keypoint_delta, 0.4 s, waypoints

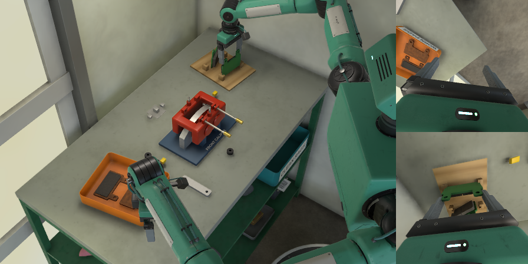R 130 1315 1596, 4 100 -1, -69 2 -73, 95. L -129 1213 762, 0 100 0, 3 0 -100, 110. Base. Camera 1415, 0 74 67, 100 0 0

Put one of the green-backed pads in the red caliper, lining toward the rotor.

R494437487494501493507500508 L500500499501500501501500501 B500500500
